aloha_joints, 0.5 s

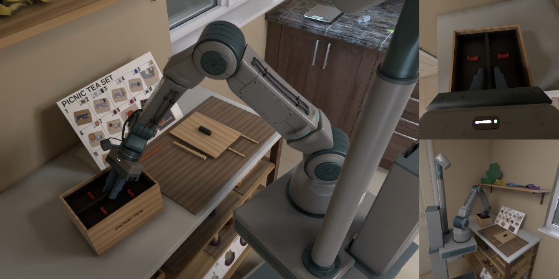R joints -42 40 -7 106 -98 -39 -127, 450 448 124, -5 67 -74, 100 8 1, 23. Torso joints 597. Base. Camera -226 583 892, 59 -44 -68, -62 -78 -3
[-0.730, 0.690, -0.119, 1.855, -1.718, -0.685, -2.210, 0.21, 0.597, 0.000, 0.000, 0.000]

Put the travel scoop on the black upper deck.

[-0.677, 0.602, -0.207, 1.823, -1.933, -0.806, -2.067, 0.21, 0.597, 0.000, 0.000, 0.000]
